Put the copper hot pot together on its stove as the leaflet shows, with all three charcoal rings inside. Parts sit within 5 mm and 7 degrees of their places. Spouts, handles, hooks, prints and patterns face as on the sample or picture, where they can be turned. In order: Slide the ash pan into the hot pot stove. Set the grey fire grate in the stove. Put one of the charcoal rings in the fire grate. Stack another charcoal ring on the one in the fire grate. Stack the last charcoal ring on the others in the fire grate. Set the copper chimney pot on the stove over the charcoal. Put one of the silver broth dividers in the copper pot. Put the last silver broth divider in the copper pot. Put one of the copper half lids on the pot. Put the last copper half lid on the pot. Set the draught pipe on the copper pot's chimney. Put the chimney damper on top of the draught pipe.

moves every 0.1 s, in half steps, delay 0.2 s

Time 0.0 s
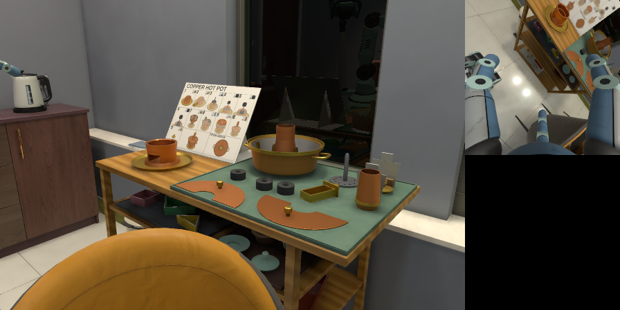C516 R380523419526567570596490473142t500418647i571541647m429541647e315446437

hold
B501499500
B503497499
B506493498
B510489497
B513486497
B515483496
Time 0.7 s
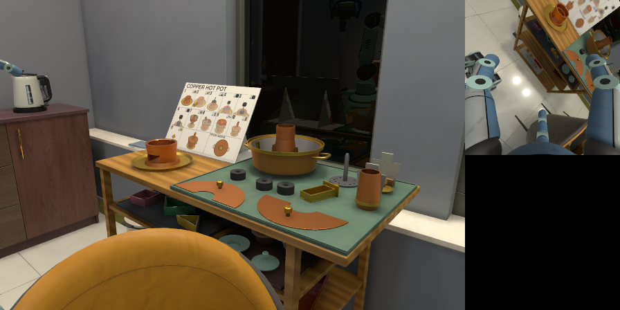C516 R382523419526567570596490473142t500418647i571541647m429541647e318446437

B518480495
B521478494
B524475494
B525472493
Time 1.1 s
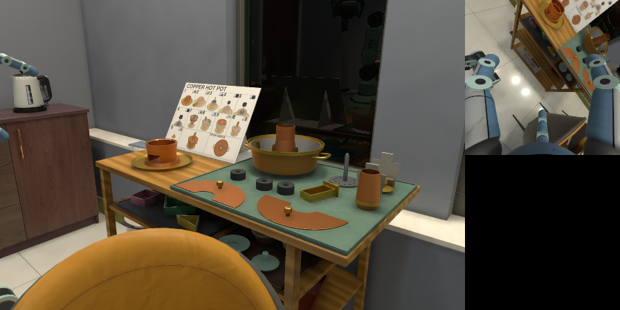C516 R393523417527567569595490472142t500418647i571541647m429541647e330446436

B527469492
B529467491
B531466491
B533465491
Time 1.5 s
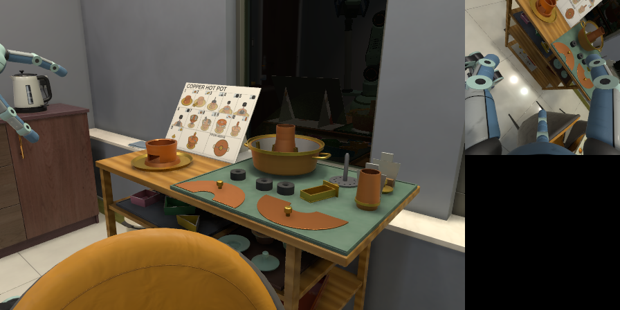C516 R409523414529567569595490469142t500418647i571541647m429541647e348446434

B534463491
B534462491
B535461490
B536461490
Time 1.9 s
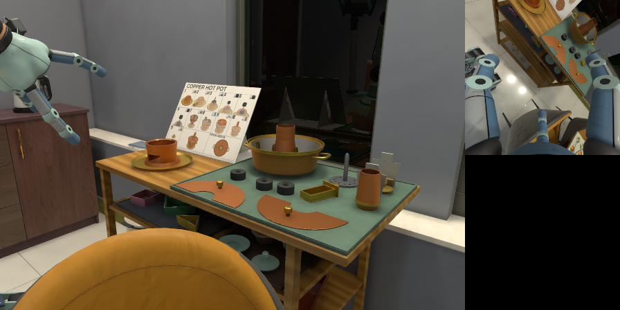C516 R430523410531567568594490467142t500418647i571541647m429541647e369446432

B536461490
B535461490
B534462491
B534462491
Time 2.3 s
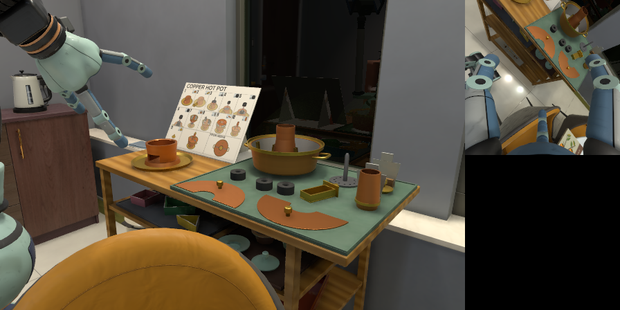C516 R453523405533567567593490464142t500418647i571541647m429541647e392446428

B533463491
B532465491
B530468491
B528470492
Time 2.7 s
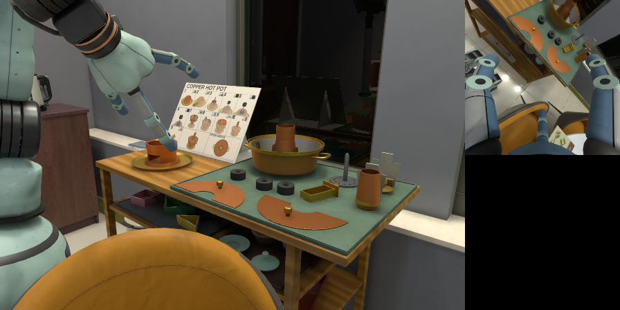C516 R474523399535567566592490461142t500418647i571541647m429541647e414446424

B526471493
B524473494
B522476494
B519479494
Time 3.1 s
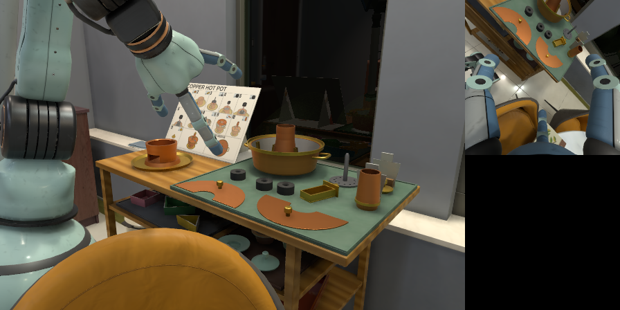C516 R491523394536567565591490459142t500418647i571541647m429541647e431446421

B516482495
B513486496
B510489497
B508492498
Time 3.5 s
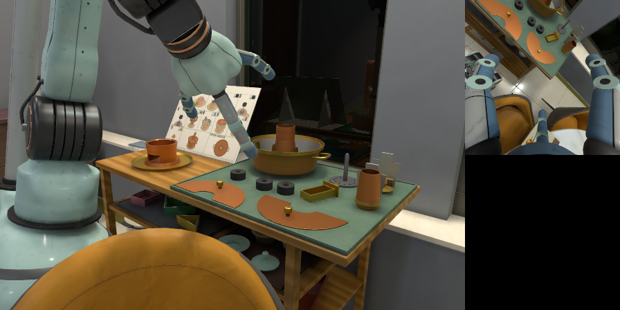C516 R502523390537567565590490458142t500418647i571541647m429541647e441446418

B505495499
hold
hold
R507508517498500501500t500502500i498499500m502499500
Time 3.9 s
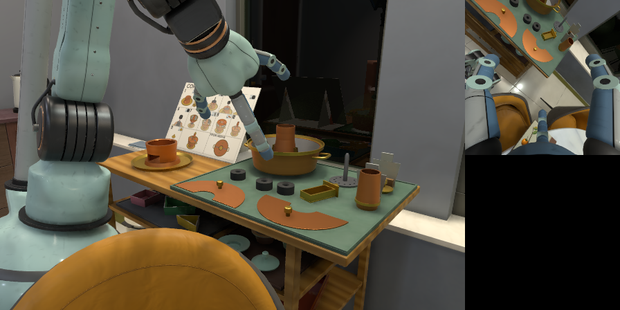C516 R506523389538567564590491457142t500418647i571541647m429541647e445446418

R523518534493502504500t500512500i490494500m510494500
R538530554486504506500i490494500m510494500
R544536568481504507500t500510499i491495499m509495499
R548540575477506506500t500507499i491495499m509495499
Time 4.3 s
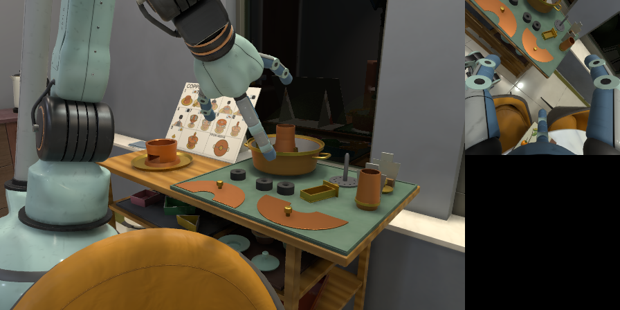C516 R509526394537570561590491457133t500425647i565537647m435537647e442445422

R551542580476506503500t500506500i490495500m510495500
R551542580479506502500t500506500i489494500m511494500
R553544581482506503500t500506500i489494500m511494500
R553544581486506504500t500507500i490494500m510494500
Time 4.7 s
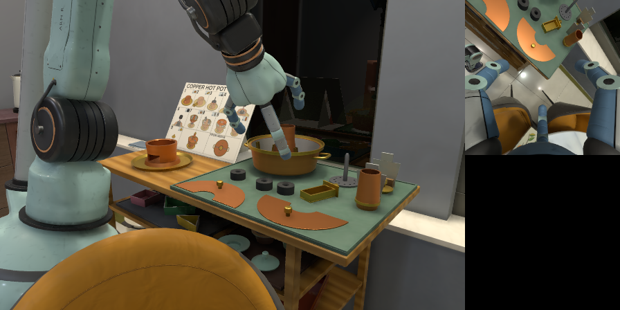C516 R520536411536580548589487455109t500435646i553531647m447531647e436445427

R553544579491504503500t500508500i490494500m510494500
R553544579493504504500t500508500i490494500m510494500
R554546582494502506500t500509500i496497500m504497500
R554546582496502507500t500509500i496498500m504498500
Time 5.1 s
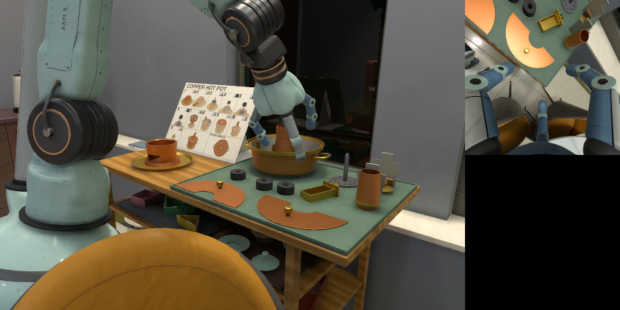C516 R531546428534586538587486453085t500444646i541524647m459524647e441446425

R554546582494502506500t500511500i498499500m502499500
R554544582494502506500t500503500i493496499m507496499
R554544582494504506500t500514497i480488494m521488494
R555546580491504508500t500505499i495497499m505497499
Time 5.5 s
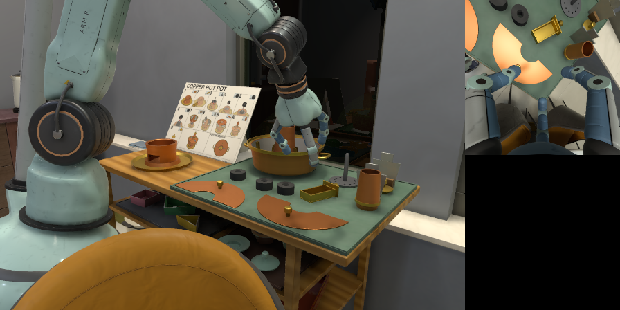C516 R543556446530590533587489452069t500456646i536521647m464521647e456450426

R555546580491502510500t500501500i506503501m494503501
R554546582486502512500t500496502
R554546582481504515500
R554544582477504514500
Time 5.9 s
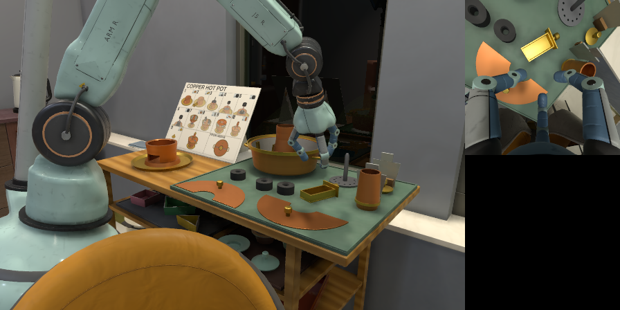C516 R554565463523594526587492451057t500461646i531518646m469518646e472459434

R550544576475504513500
R537542557478504510500
R522536536483504507500
R511522518
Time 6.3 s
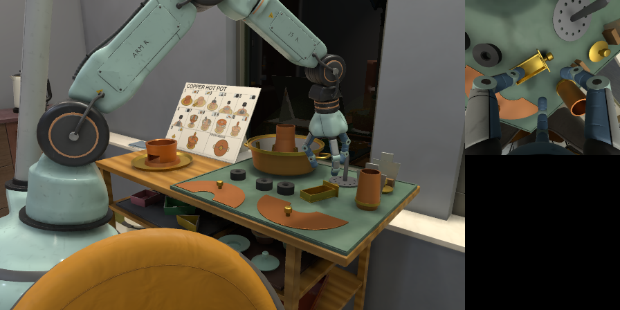C516 R565575479512599508586493450066t500459647i536520646m465520646e487475446

R505508506498500499500
hold
hold
R496516499
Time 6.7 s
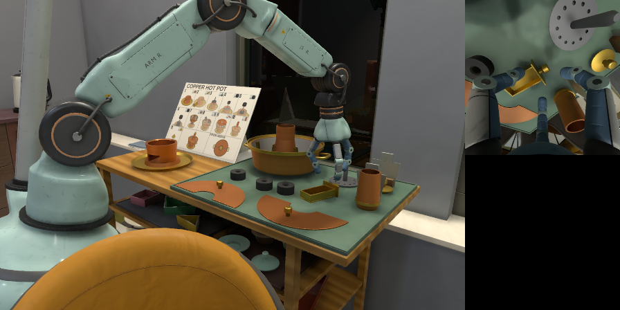C516 R567579483510599502586492449066t500459647i536520646m464520646e490479448

R492530498
R492538500
R494540500
R498536499
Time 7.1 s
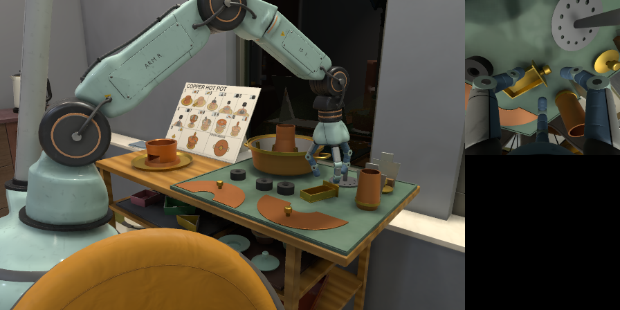C516 R566583482511599502586492449066t500459647i536520646m464520646e491481449

R500530500
R498518499
hold
hold
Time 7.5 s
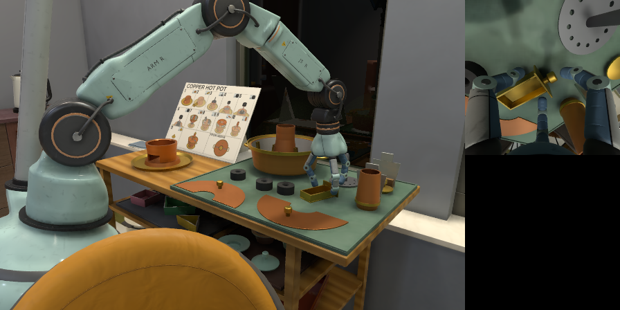C516 R565591482510599502586492449066t500459647i536520646m464520646e492483450

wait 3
Rt500505500i496498500m504498500
hold
Rt500506500i496498500m504498500
Rt500506500i496498500m504498500
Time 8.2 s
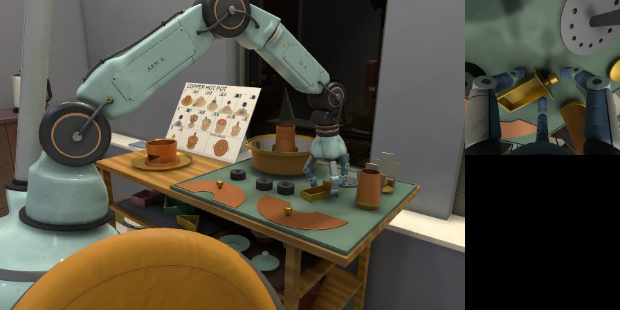C516 R565591482511599502586492449062t500461647i534520646m466520646e492483450

Rt500506500i496498500m504498500
Rt500506500i496498500m504498500
Rt500506500i496498500m504498500
Rt500502499i498499499m502499499
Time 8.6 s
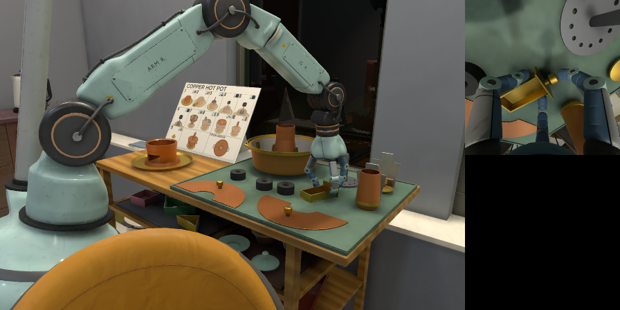C516 R565591482511599502586492449051t500468647i530517646m470517646e492483450

Rt500506498i493496498m507495498
Rt500510496i488492496m513492496
R500492500500498500500t500511496i486491495m514491495
R500476500500494500500i487492495
R498462499498484501500i488494496
R494454500495472503500i491496497
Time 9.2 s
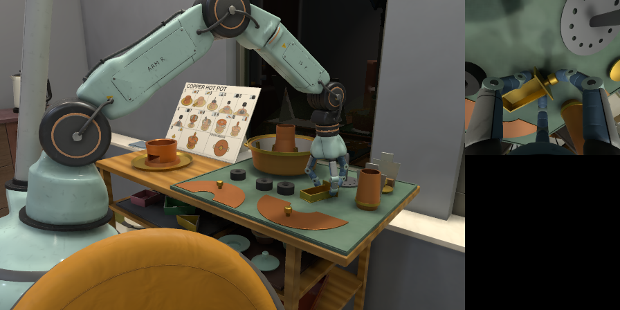C516 R565590482511599502586492450046t500471646i527515646m472517646e492482449

R479452500495462503500
R458462500495456503500
R443474501495454503500
R435488501495452503500
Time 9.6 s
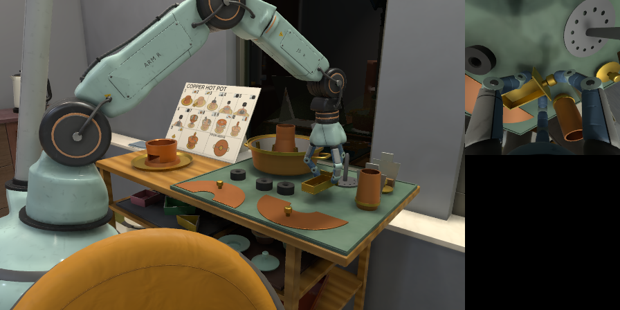C516 R562580482509600501596492472045t500471646i526515645m472517646e487476448

R433496500495452503500
R435498501495452503500m513490495
R435498501495452503500
R434498503495454503500
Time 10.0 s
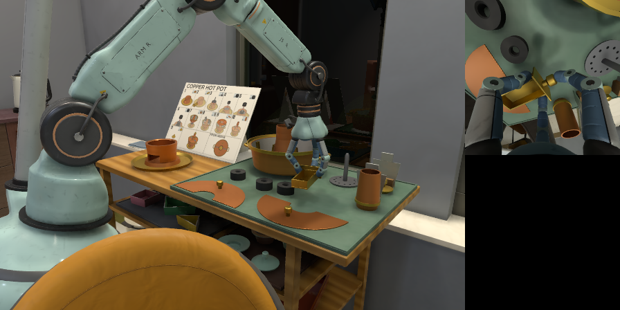C516 R548578482508600501599492509045t500471646i526515645m472517646e478468447

R434496505494454505500
R434496505494452505500
R434498505494452505500
R433498509494452505500
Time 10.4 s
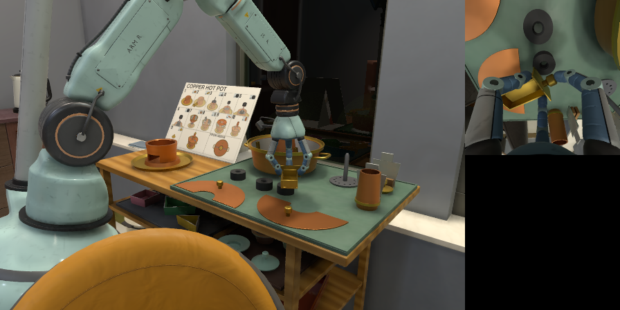C516 R533578483506600500590495544045t500471646i526515645m472516646e471462446

R434498509497454503500
R434498511497452503500
R436496512496452505500
R435496514496452505500
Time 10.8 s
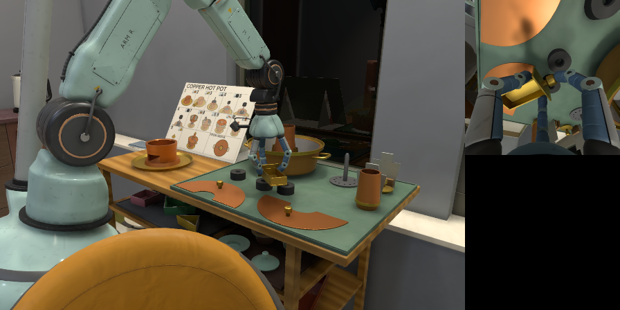C516 R518578484505600499568498573045t500471646i526515645m472516646e464458445

R435498514497452503500i492496498m513489494
R435498515497452503500
R436498516498452506500
R438498519498454506500
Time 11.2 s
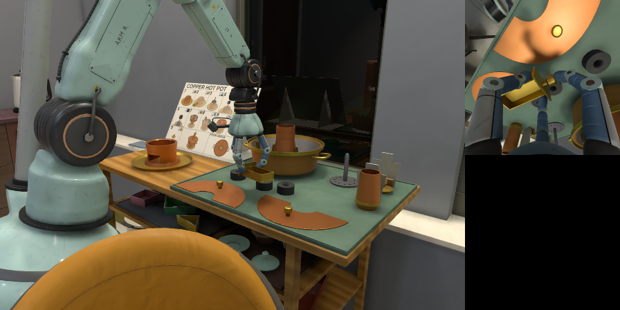C516 R504577487503600498537501593045t500471646i526515645m472516646e458455444

R435498520498452506500
R435498520499452504500
R437498520499452504500
R439496523498454506500
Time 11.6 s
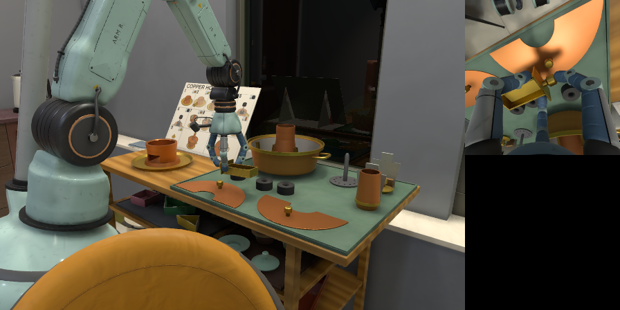C516 R490577491501600497501503600045t500471646i526515645m472516646e453453444

R439498523498452506500
R440498525499452504500
R439498527501452504500
R441498528500454506500
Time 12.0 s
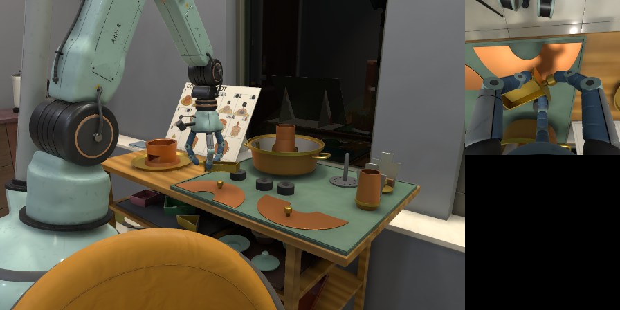C516 R476577496499600496465504593045t500471646i526515645m472516646e450452445

R441498528500454506500t499511496i493496498m513489494
R441498530501454504500
R441500530501452504500
R443502530500452506500
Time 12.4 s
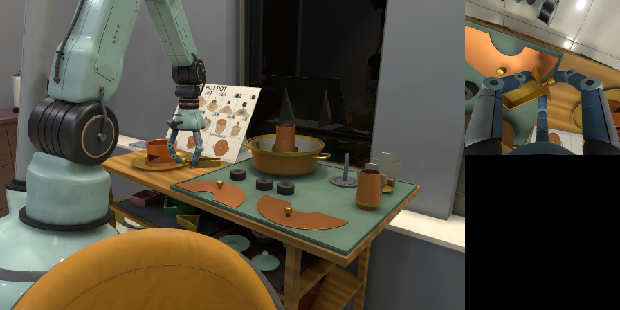C516 R462577502497600495434502575045t500471646i526515645m472516646e447453448

R443506530500452506500
R441510528502452507500
R441514528502454507500
R443520529503454505500t499511496i494497499
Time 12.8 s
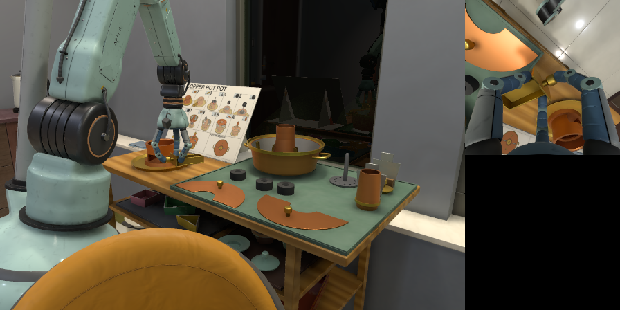C516 R449578509495600493411499546045t500471646i526515645m472516646e445454453

R448522526503454505500
R453522523503458505500
R461520517503466505500
R471518512503474505500
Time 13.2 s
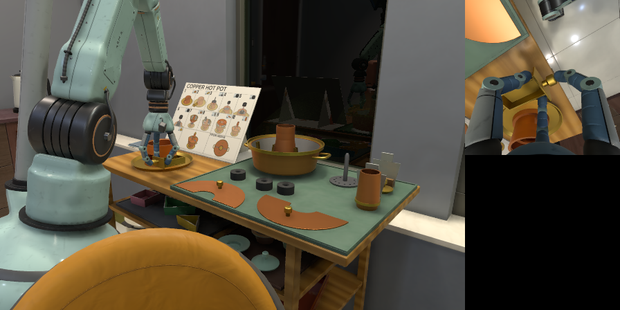C516 R437582515494600493401495512045t500471646i526515646m472516646e442458461

R481510507501484502500
R493504504
R499500502502498501500
hold
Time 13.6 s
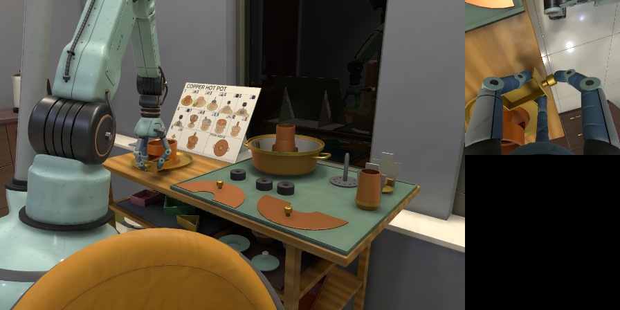C516 R431586517493599492400493495045t500471646i526515646m472516646e441459464

hold
R486500506500504500500
R468502515502510499500
R453502525505516497500
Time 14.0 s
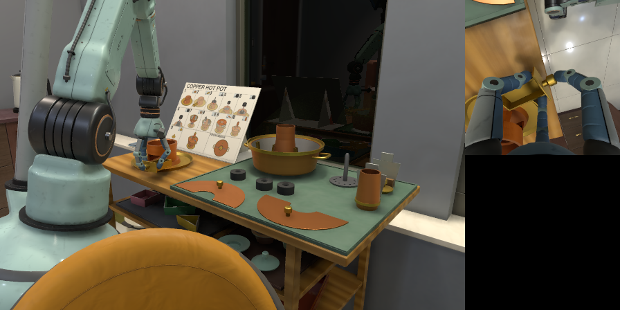C516 R431586517493599493400492495045t500471646i526515646m472516646e441459465

R442504532504520499500
R441506534504520499500
R447504536504516499500
R463504533502512499500
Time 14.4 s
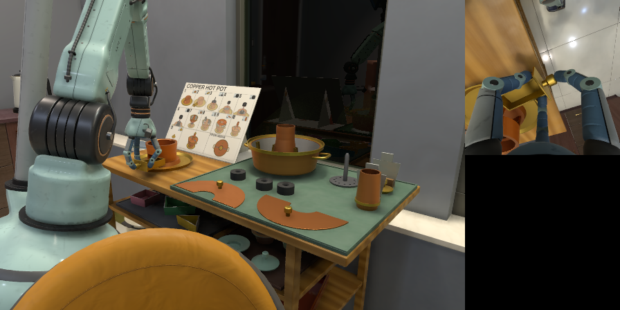C516 R420587523493600496400493507045t500471646i526515646m472516646e436461469

R481504528502508501500
R493502517
hold
hold
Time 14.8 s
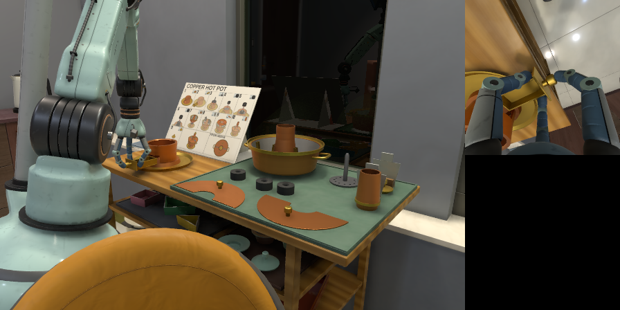C516 R413588530493600498401494515045t500471646i526515646m472516646e433464473

Rt499511496i495496498m512488494
hold
hold
R502498499
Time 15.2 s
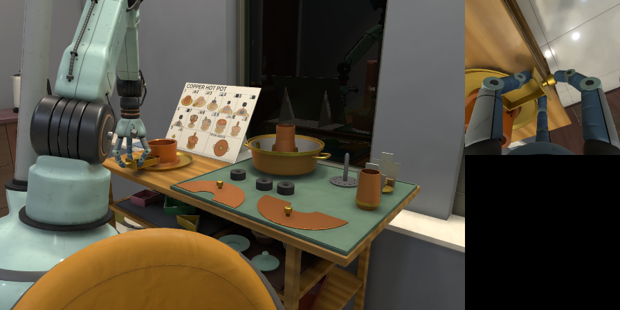C516 R413588530493600498401493515045t500471646i526515646m472516646e433464473

hold
hold
hold
R500502508501500496500
R500504515500500494500
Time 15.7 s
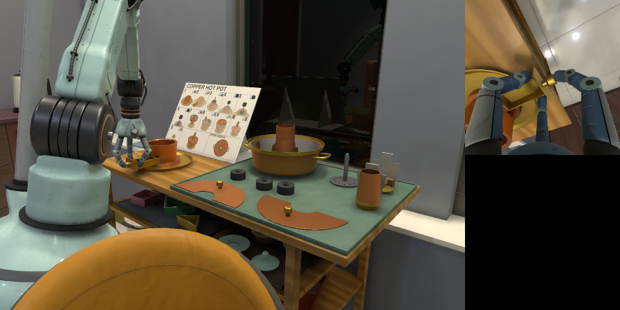C516 R414588530493600498401493515045t500471646i526515646m471516646e433464472

R499504518
R499502516
R501500517
R501500517
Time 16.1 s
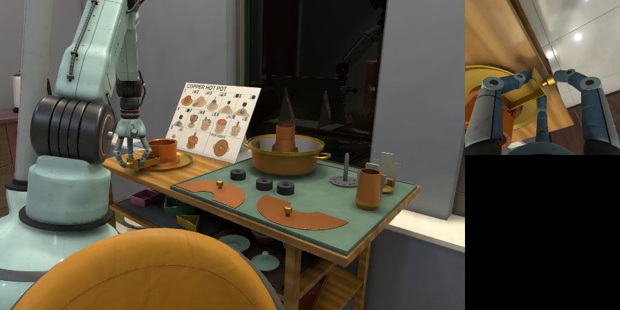C516 R414589533496600498401496515045t500471646i526515646m472516646e432466475

R499500516
R502498515
R510498509502490501500
R517500505502480501500
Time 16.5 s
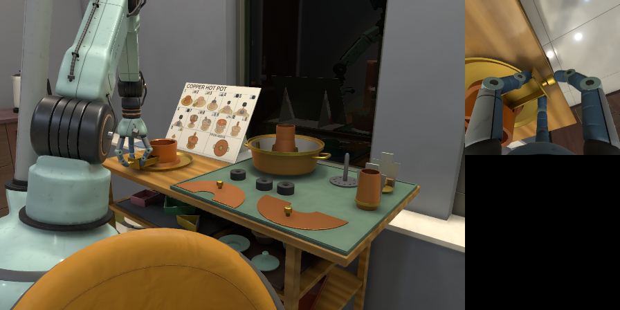C516 R414589537496600498401496515045t500471646i526515646m471515646e432467477

R522500503500478500500
R522500505501480498500
R522500509501484498500
R521500515500486500500
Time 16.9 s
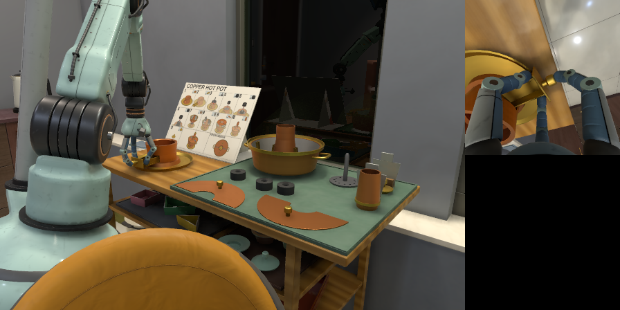C516 R418589538496600498400496502045t500470646i526515646m471515646e434468477

R518500522
R517502526
R514502523
R507502517
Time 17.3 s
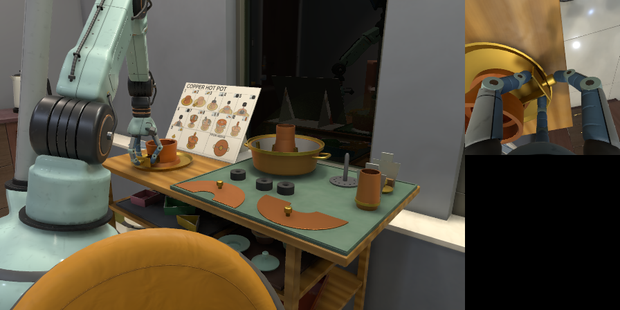C516 R422589542496600497400496494045t500471646i526515646m471515646e435470479

R503502509
hold
hold
hold
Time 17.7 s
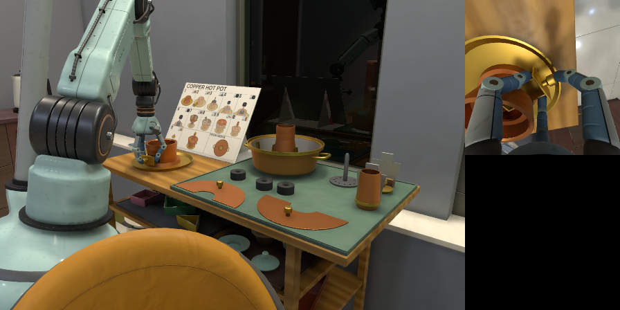C516 R423589545496600498400496494045t500471646i526515646m472516646e435471481

R500504500t500505499i498499500m506494498
Rt500499500i499500500m501500500
Rt500498500i502501500m498501500
R500502500t500496500i503502500m496501500
R500498500505500497500t500488500i510506500m490505500
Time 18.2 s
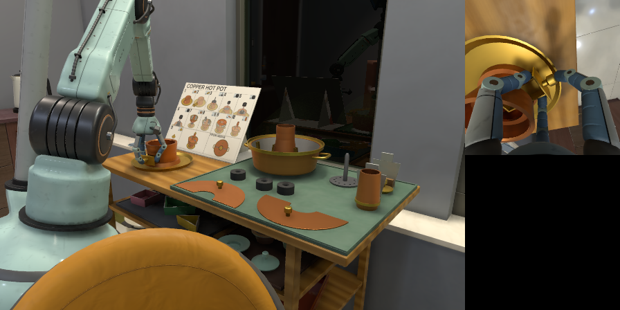C516 R424589545496600498400496494047t500470646i527515646m471517646e435471481

R499492502513500491500t500475499i519511500m479512500
R501486504521500487500t500468500i528516501m473516501
R501482504526502485500t500469500i529517500m473516500
R501482504530502484500m483510500
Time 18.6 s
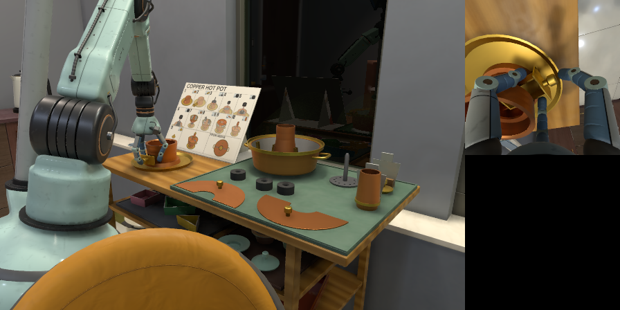C516 R424588545500600504400501494079t500452646i539523646m457524647e434468478

R501482504532500483500
R501480504531500482500t500497500
R501480504531500482500
R500484506530500484500
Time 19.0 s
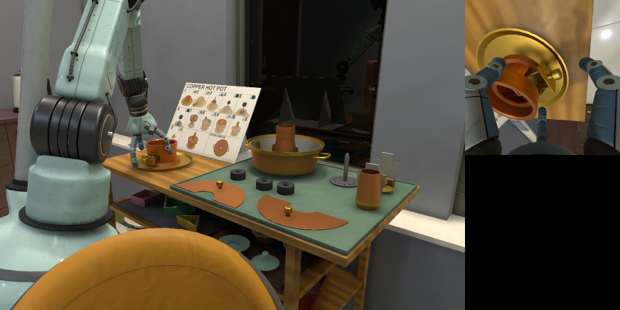C516 R425584547513596527401514496131t500427647i563537646m436537647e432463471

R501486504527502485500
R503488505522502488500
R502490507517500491500
R504494514
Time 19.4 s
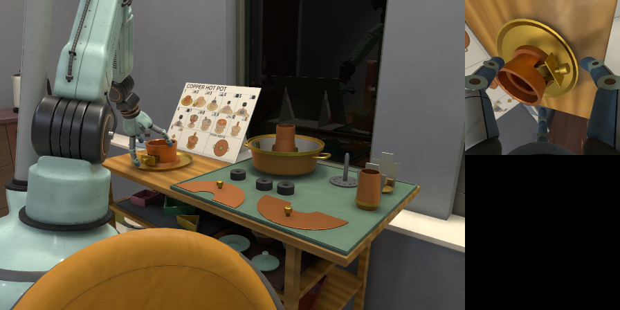C516 R425580549524586546403526502132t500426647i564537646m435537647e430460468

R509496519
R513498521
R513500521
R511500520
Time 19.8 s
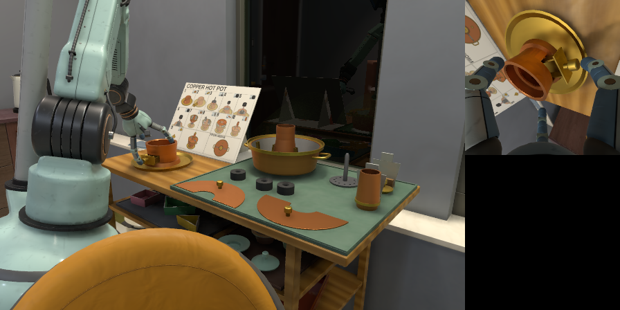C516 R427579552526582551404529503133t500426647i564537646m435537647e430461469

R509500519502500501500
R507500512i499499501
hold
hold
